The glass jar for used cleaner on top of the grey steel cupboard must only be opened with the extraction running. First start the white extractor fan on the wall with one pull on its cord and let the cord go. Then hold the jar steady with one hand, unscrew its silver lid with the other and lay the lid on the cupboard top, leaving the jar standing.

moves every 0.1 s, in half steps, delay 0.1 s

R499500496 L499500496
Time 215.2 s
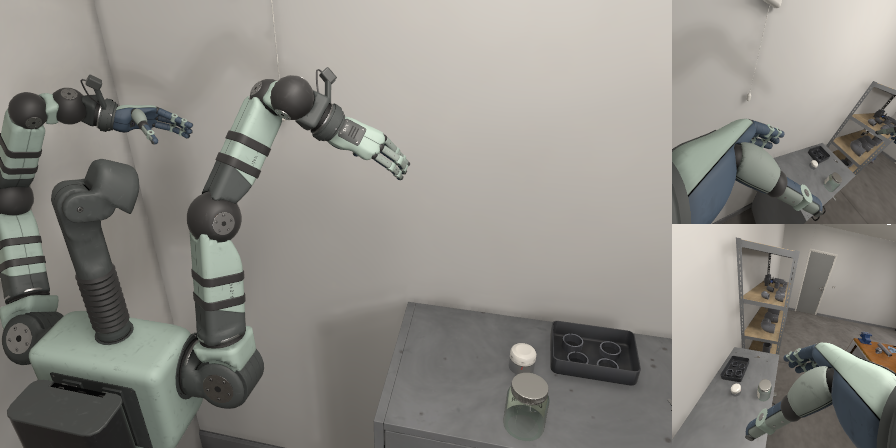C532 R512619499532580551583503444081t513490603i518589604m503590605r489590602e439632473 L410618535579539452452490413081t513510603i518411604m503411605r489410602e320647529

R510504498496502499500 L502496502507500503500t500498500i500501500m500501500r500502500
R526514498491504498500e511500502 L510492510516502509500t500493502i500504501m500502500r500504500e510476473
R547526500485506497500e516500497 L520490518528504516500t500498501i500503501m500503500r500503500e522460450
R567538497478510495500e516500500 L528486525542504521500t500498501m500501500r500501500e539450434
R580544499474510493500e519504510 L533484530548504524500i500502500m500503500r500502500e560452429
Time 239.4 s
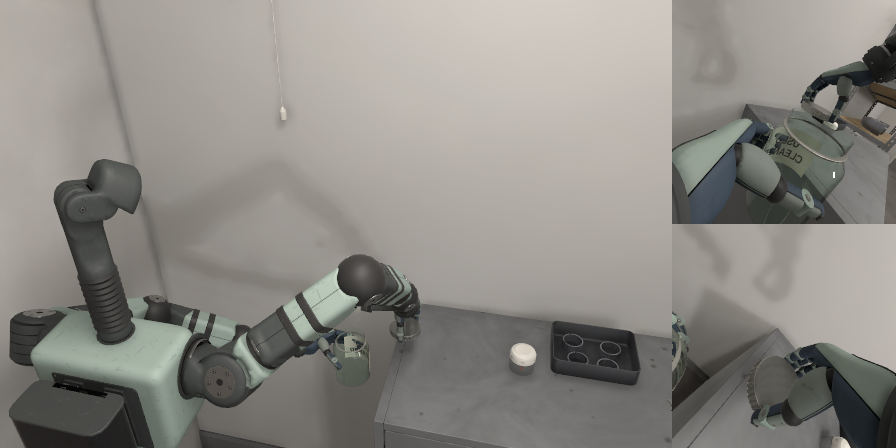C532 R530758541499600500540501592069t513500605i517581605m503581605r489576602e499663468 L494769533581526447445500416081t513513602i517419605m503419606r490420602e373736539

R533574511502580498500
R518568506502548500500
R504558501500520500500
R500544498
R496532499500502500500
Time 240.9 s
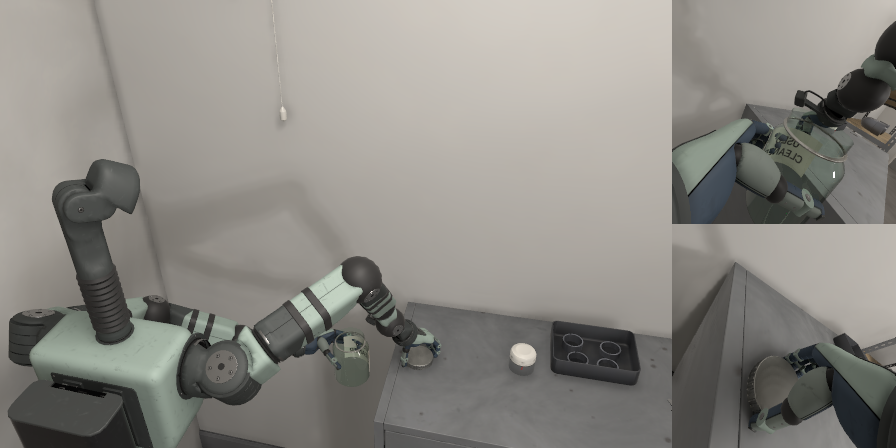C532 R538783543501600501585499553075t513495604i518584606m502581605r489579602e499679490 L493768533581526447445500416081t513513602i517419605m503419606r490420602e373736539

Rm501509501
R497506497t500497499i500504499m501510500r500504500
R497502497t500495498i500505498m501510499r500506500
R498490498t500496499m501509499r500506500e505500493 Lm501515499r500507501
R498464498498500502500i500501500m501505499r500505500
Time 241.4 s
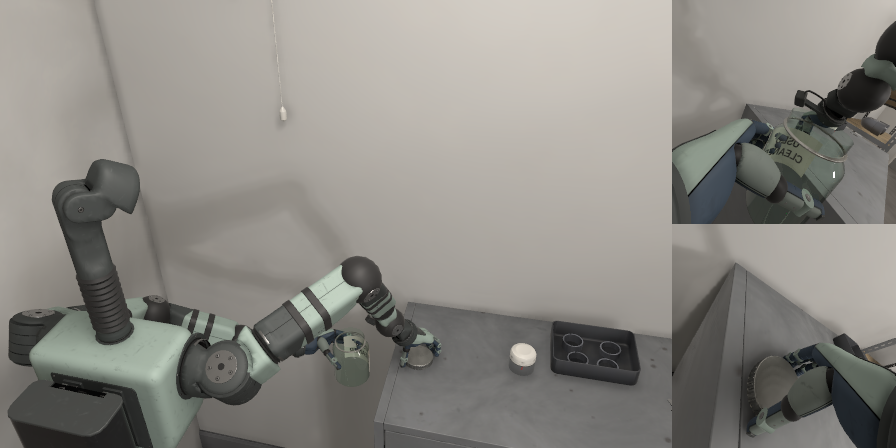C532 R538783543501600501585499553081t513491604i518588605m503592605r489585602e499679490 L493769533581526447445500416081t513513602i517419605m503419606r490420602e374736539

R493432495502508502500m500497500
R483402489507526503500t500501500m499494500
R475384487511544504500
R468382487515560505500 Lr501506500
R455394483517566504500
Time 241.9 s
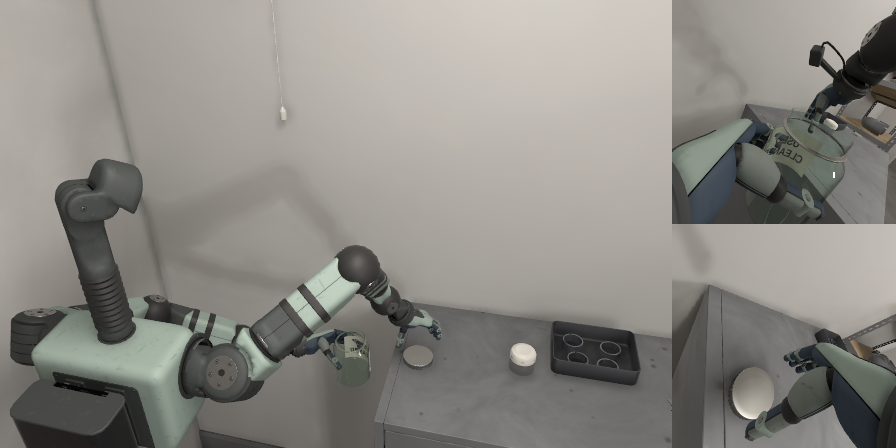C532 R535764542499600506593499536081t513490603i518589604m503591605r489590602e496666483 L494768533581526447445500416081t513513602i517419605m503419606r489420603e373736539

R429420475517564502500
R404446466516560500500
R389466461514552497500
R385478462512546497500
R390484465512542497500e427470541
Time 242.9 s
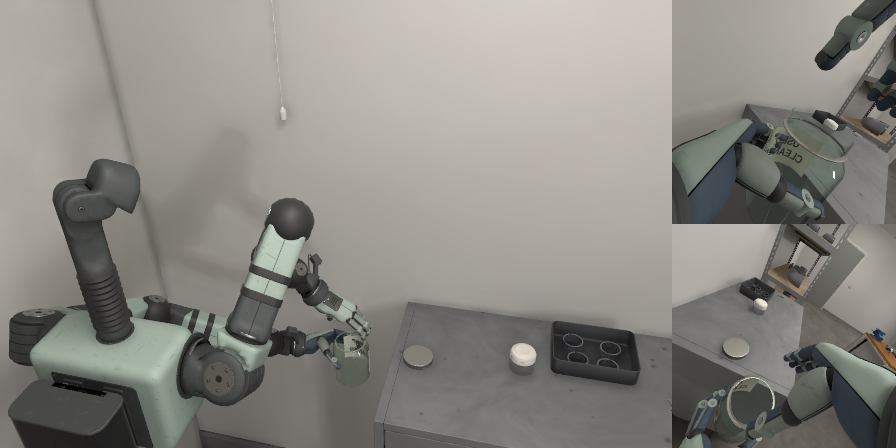C532 R492741529516595527587500451081t513490603i518589604m503590605r489590602e467645491 L493768533581526447445500416081t513513602i517419605m503419606r490419603e374736539

hold
hold
hold
hold
hold
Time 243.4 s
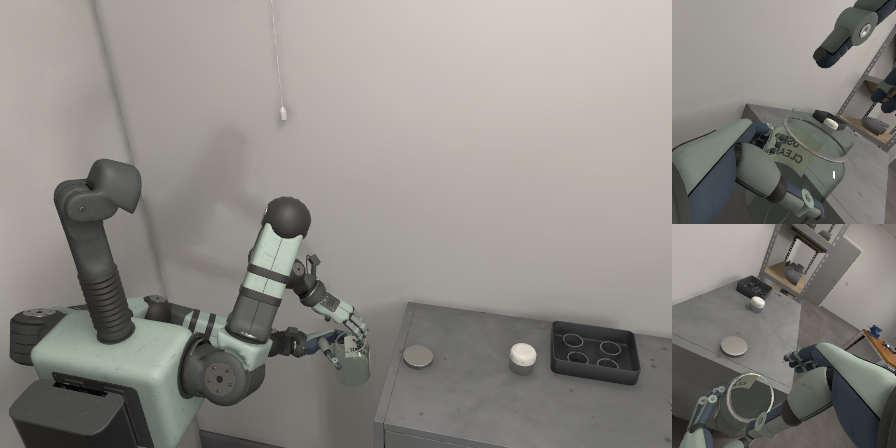C532 R492741528516595527586500450081t513490603i518589604m503590605r489590602e466645491 L494769533581526447445500416081t513513602i517419605m503419606r490419603e374736539

R496498499
hold
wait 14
R501512504t500501501i500499501m500498501r500499500
R506528509
R508538510m500498500
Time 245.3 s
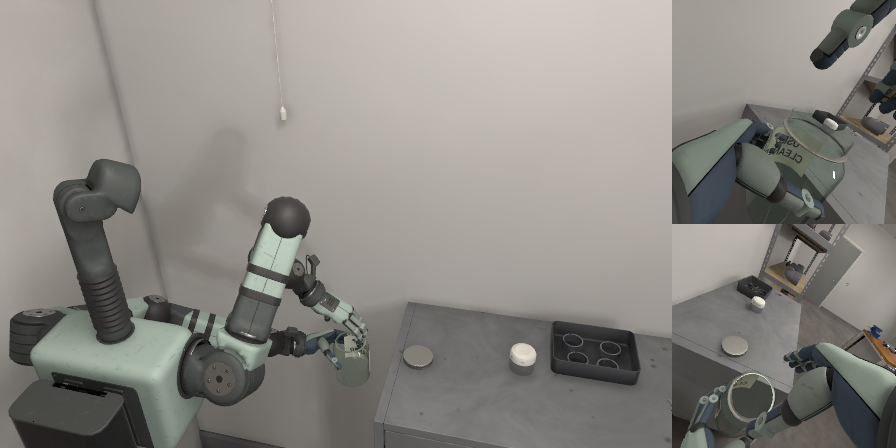C532 R492742529516595527586500450081t513490603i518589604m503590605r489590602e466646492 L494768533581526447445500416081t513513602i517419605m503419606r490419603e373736539

R509542512
R504538509
R501530504
R498522500
R498514498t500504501i500499500m500498500r500499500
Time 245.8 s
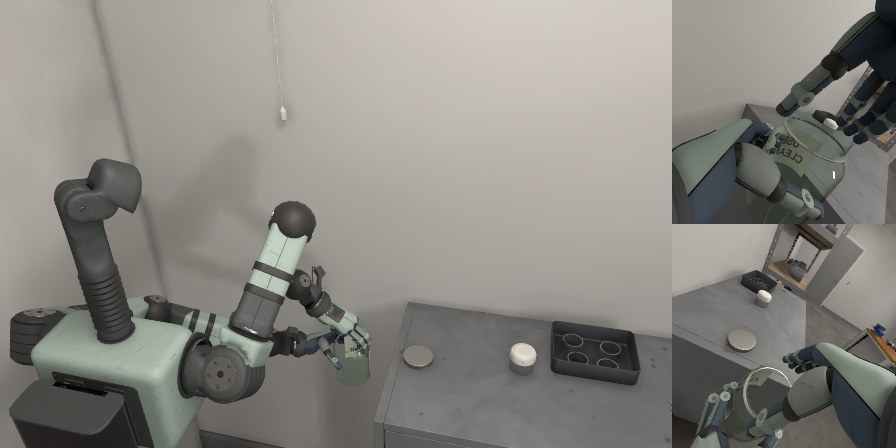C532 R494752532516595527586500450081t513491604i518586605m503588605r489589602e468653500 L494769533581526447445500416081t513513602i517419605m503419606r490419603e374736539

R498506498t500508501i500497500m500495500r500495500
R498502498i500497500m500495500
R498502498t500505500i500502499m500495500r500495500
Rt500504499i500506498m500495500r500495500
R496502499t500499500m500495500r500495500
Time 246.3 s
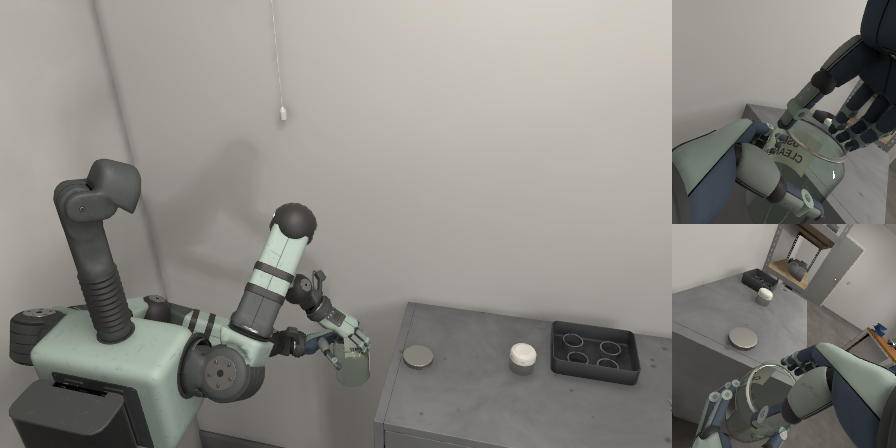C532 R495755532516595527586500450071t513498605i517581607m503583605r489584602e468655502 L494769533581526447445500416081t512513602i517419605m503419606r490419602e373736539

Rm500495500r500495500
Rm500499500r500495500 Lt500472503i499527499r500507501
Rt500517500i500496501m500496500r500499500
Rt501532497i500488502m500492500
Rt502541492i500481502m500488499
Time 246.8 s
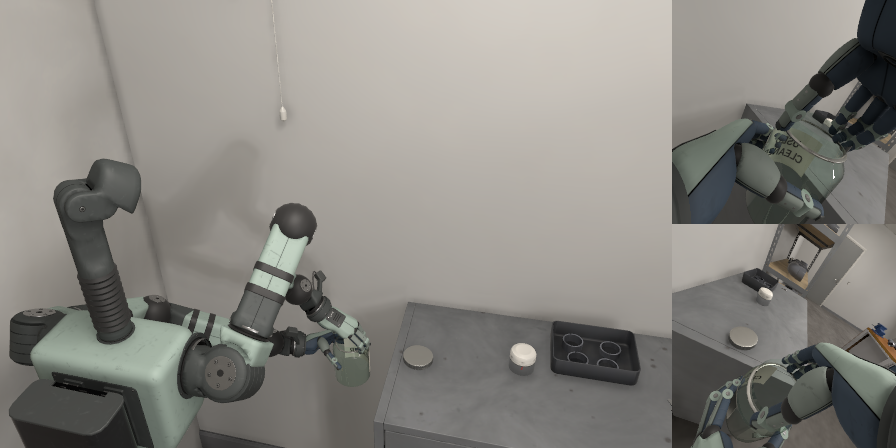C532 R494756532516595527586500450068t513500605i517583606m503579605r489577602e468655502 L494769533581526447445500416081t512513602i517419605m503419606r489419603e373736539

Rt502538493i499481502m500487499
Ri499480502m500486499r500499500
Lt500487503i500514501m501507500r500503500
Lt500499500i501500500m500501500r501500500
Lt500501500i500499500m500499500r500499500
Rt503538492i499482501
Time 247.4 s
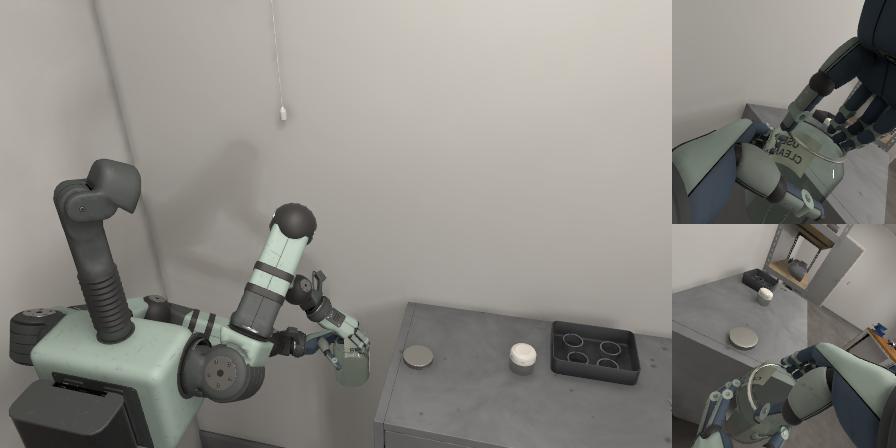C532 R494756532516595527586500450064t512503605i518581607m503578605r489577602e468655502 L494769533581526447445500416081t512514602i517418605m503418606r489419603e373736539

Lt501500500i500499500m500499500r500499500
Lt502499500r500498500
Lt502502499i500495500m500495500r500495500
Lt502503498i501491497m500491498r500490498
Lt502505497i501489495m501488496r500488496
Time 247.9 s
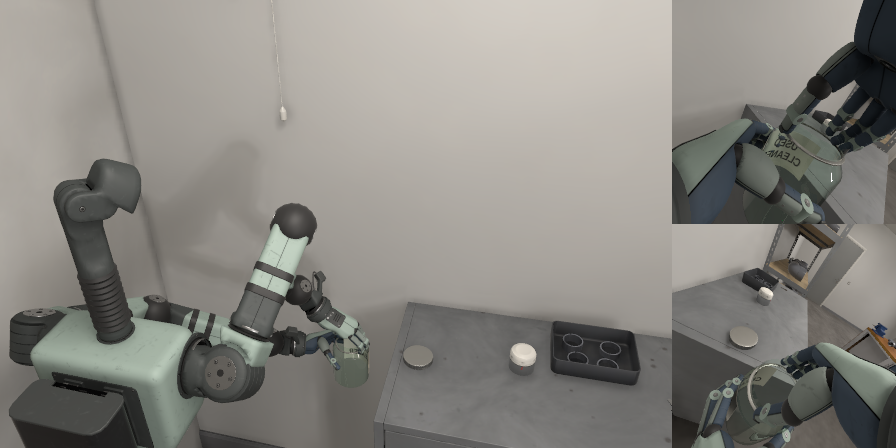C532 R494756532516595527586500450064t513503605i517581607m503578605r489577602e468655502 L494768533581526447445500416081t511516601i517416605m503417606r489417603e373736539

Lt500506496i501490494m501487494r500487494
Lt500509493i500487493m501488493r500489494
Lt499509492i500488492m500490494r501492495
Lt500504496i500493494r500494495
Lt500499501i501494495m500497498r500496497
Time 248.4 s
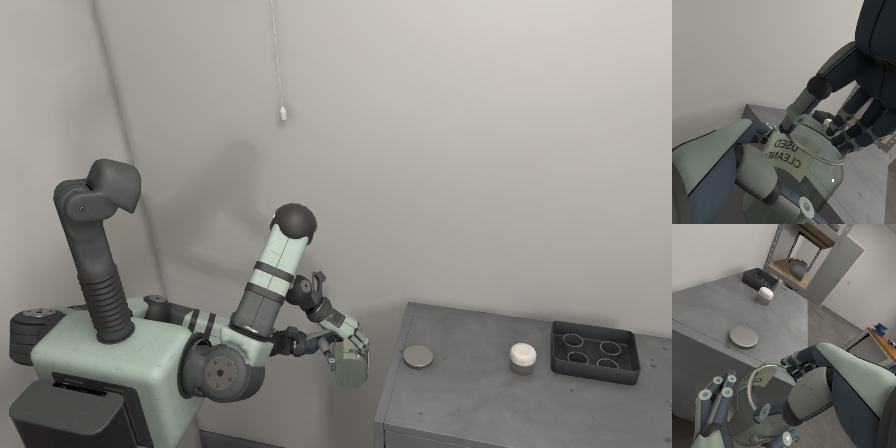C532 R494756532516595527586500450064t513503605i517581607m502578605r489577602e468655502 L494768533581526447445500416081t513528593i517401600m503398598r489399596e373736539

Lt500497502
Lt500497502
hold
hold
L488496503
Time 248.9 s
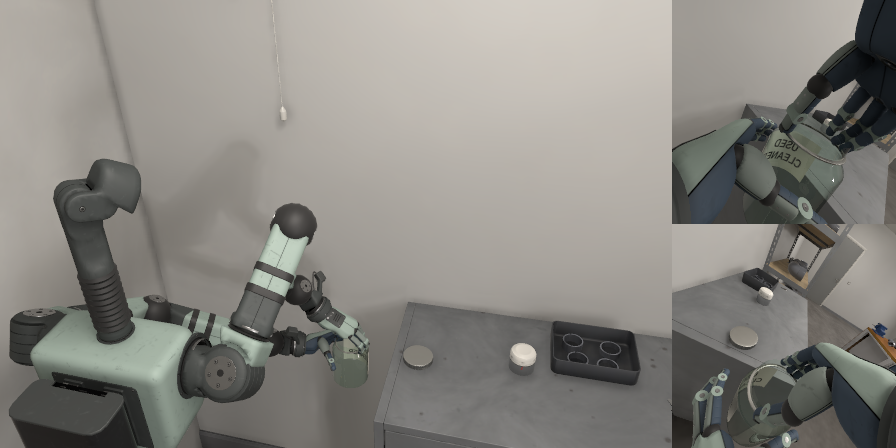C532 R494756532516595527586500450064t513503605i517581607m502578605r489577602e468655502 L494768533581526447445500416081t513526594i518396595m503395596r489395593e373736539

L474490512
R497486497 L456484524
R499466496 L440476536
R520458487 L431470540
R554464474 L431466538e434478535
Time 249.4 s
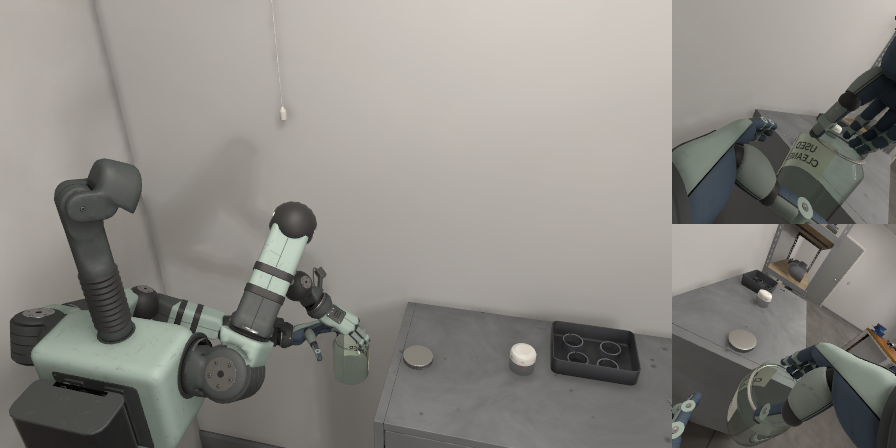C532 R495752532516595527587500450064t513503605i517581607m502578605r489577602e468653500 L483765540581526448446500416081t513526594i518395595m503395596r489395593e365733545

R578478462 L434464537e433478529
R587492460 L439460538e436472526
R587496460 L440458536
R585496461 L442460535
R584496461 L447466530
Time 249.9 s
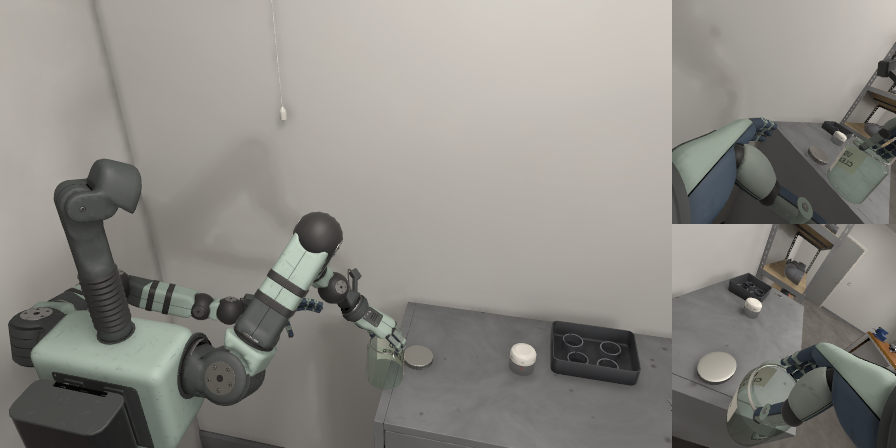C532 R518749522515595527586500450064t513503605i517580607m502578605r489577602e481651486 L466755551581526447446500416081t513526594i518395595m503395596r489395593e347726554

R584494461 L460472521
R585496461e544518447 L474482512
R587496460t502539492i499483501m502487498e540522450
R587496460e532520458 L498498498
R585496461e525518464
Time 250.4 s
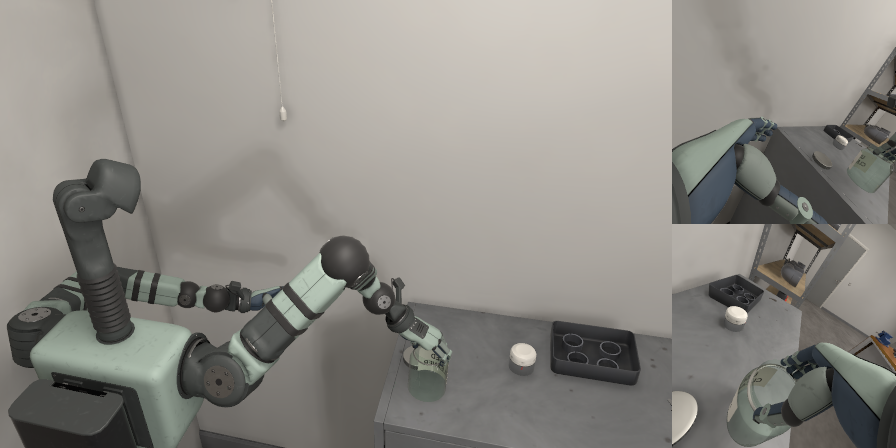C532 R543749511515595526586500450064t512503605i517581607m503578605r489577602e493655471 L459750555581526447445500416081t513526594i518395595m503395596r489395593e338721556

R584494461 L496498499
R584494461502500500500
R585494461
R585496461
R585496461
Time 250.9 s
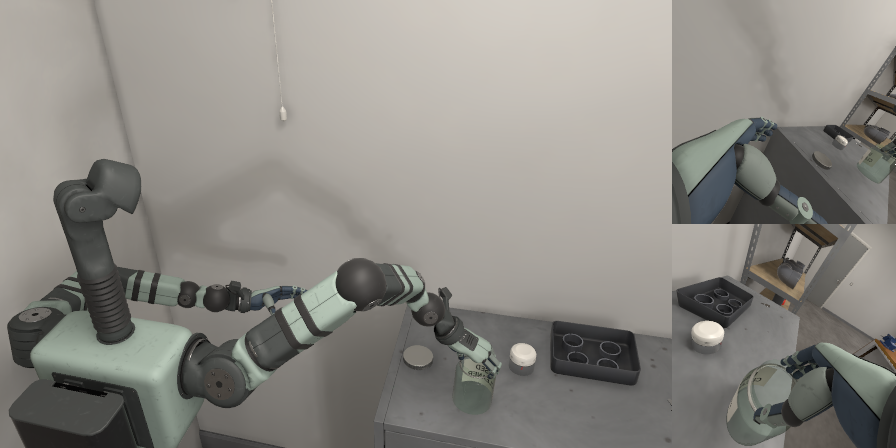C532 R567749500515595527587500450064t512503605i517581607m503578605r489577602e499661462 L459750555581526447445500416081t513526594i518395595m503395596r489395593e338721556

R584496461
R575498467
R559506472t504539492
R538514479
R518520488
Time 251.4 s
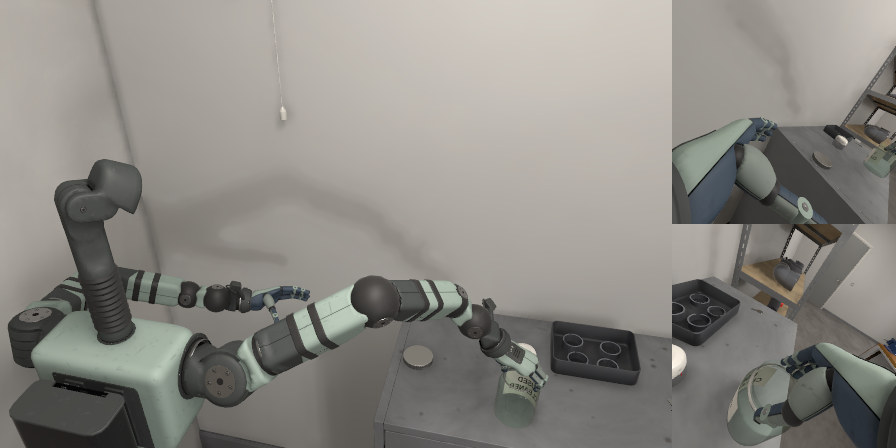C532 R588751491515595527586500450064t512503605i517581607m503578605r489577602e504670461 L459750555581526447445500416081t513526594i518395595m503395596r489395593e338721556

R505520495
R498518498
R496512499
hold
hold
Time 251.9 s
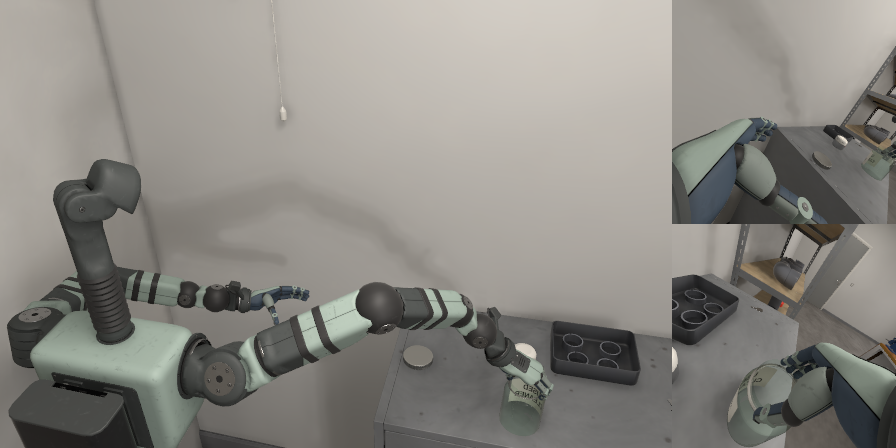C532 R590755490516595527586499450064t513503605i517581607m503578605r489577602e507675462 L459750555581526447445500416081t513526594i518395595m503395596r489395593e338721556

hold
hold
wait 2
L500500500
hold
hold
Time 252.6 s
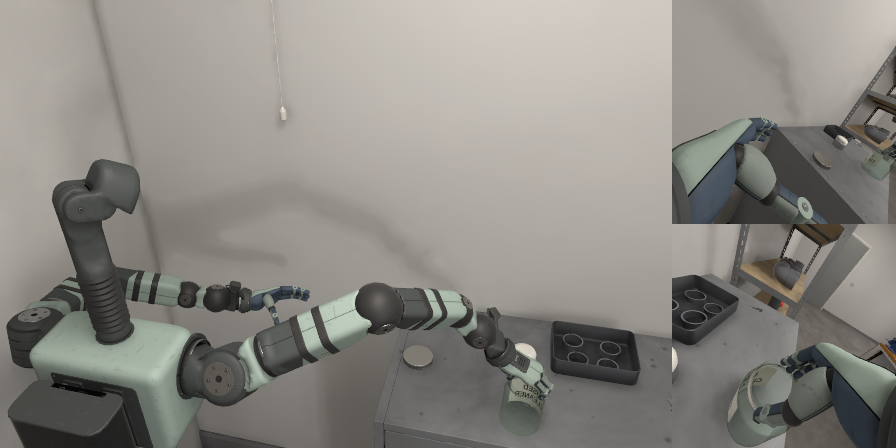C532 R590755490516595527586499450064t513503605i517580607m503578605r489577602e507675462 L459750555581526447445500416081t513526594i518395595m503395596r489395593e338721556

hold
R493504495t502521499i499492501m500494499
R491502496t500499500i500501500m500499500
R491502496m500501500r500501500
R491498496i500501500
R493494497t500501500i500501500m500501500r500502500
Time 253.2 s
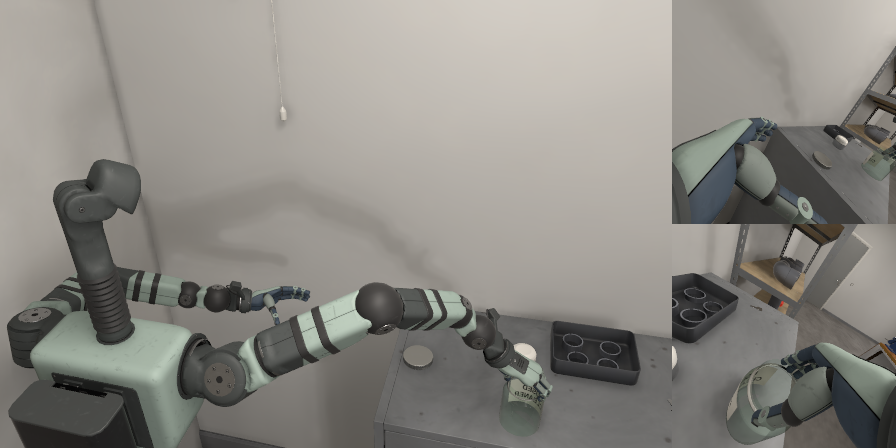C532 R589756490516595527586500450068t513500604i518582607m503579605r489577602e506674462 L459750555581526447445500416081t513526594i518395595m503395596r489395593e338721556

R494486499t501500500m500501500r500502500
R495466497t500496500i500501500m500505500r500506500
R493444495t500490499i500504499m500509500r500509500
R478420493t500489499i500505499m500510500
R462404488t500493499i500505499m500506500r500506500
